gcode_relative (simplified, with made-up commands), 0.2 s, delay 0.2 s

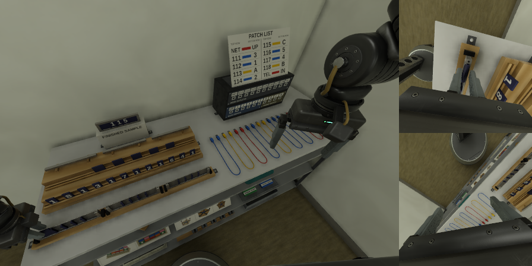R 349 -263 405, 0 0 -100, 30 95 0, 110. L 288 543 74, 0 0 -100, 94 34 0, 18. Camera 130 -5 709, 68 -4 -73, -6 -100 0

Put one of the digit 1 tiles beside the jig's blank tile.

T2 G91 G1 X-0.2 Y0.2 Z7.6 A0.0 B0.0 C0.0 S22.0
